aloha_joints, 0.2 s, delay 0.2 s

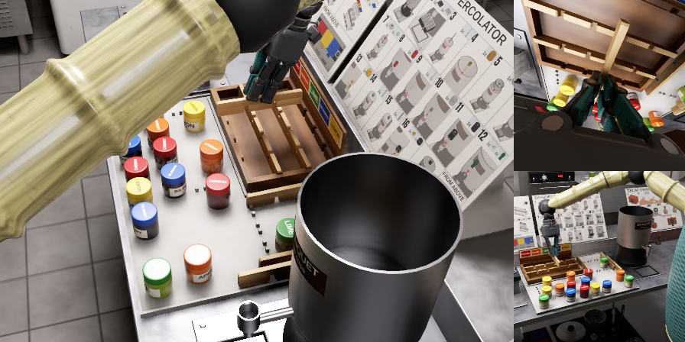R joints 113 2 42 67 -26 -73 56, 825 82 132, -33 12 -94, -35 -94 1, 7. Torso joints 599. Camera 232 -666 842, 45 56 -69, 80 -60 2
[1.979, 0.041, 0.728, 1.164, -0.455, -1.279, 0.972, 0.06, 0.599]

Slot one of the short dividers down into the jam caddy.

[1.893, -0.027, 0.725, 0.991, -0.453, -1.324, 0.939, 0.00, 0.599]
